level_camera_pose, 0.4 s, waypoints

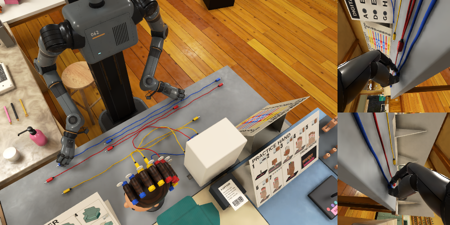R -556 1178 459, -64 65 -42, 38 -21 -90, 1, tips 16 34 124, 25 59 126, 6 44 75, -13 40 67. L 58 1177 871, 63 65 43, -69 21 69, 1, tips 16 -34 124, 25 -60 126, 6 -44 75, -13 -40 66. Camera 1196, -1 84 54, 100 1 0
R361794365436565458538479410001t500500500i500500500m500500500r500500500 L514794468563565543431521569001t500500500i500500500m500500500r500500500

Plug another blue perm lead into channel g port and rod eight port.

R365783365444567451548477415000t502511496i499489495m500500495r500500495 L514786466566566536438520576000t503477490i498524489m500500496r500500496
